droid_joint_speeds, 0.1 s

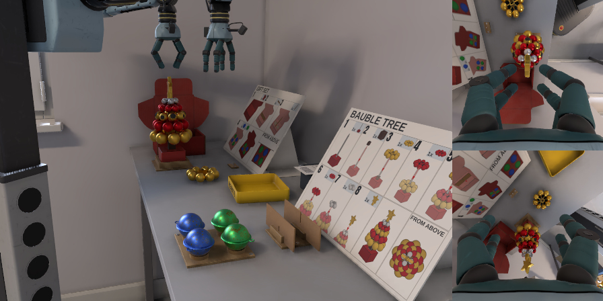R joints 98 51 -96 98 -85 89 41, 497 -233 1112, 0 0 -100, -100 -9 0, 100, tips 19 -58 131, 19 58 131, -19 58 131, -19 -58 131. L joints 86 5 -80 76 -97 98 -152, 481 -41 1117, 0 0 -100, -74 67 0, 34, tips 19 25 131, 19 -25 131, -19 -25 131, -19 25 131. Torso joints 824. Base. Camera -596 -904 1168, 83 49 -25, 51 -86 0

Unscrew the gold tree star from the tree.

[0.00, 0.00, 0.00, 0.00, 0.00, 0.00, 0.00, 0.11, 0.000, 0.000, 0.000, 0.000, 0.000, 0.000, 0.000, 0.000, 0.000, 0.000, 0.000, 0.000, -0.11, 0.02, -0.10, -0.02, -0.08, -0.14, -0.18, 0.78, 0.000, 0.000, 0.000, 0.000, 0.000, 0.000, 0.000, 0.000, 0.000, 0.000, 0.000, 0.000, 0.000, 0.000, 0.000, 0.00]
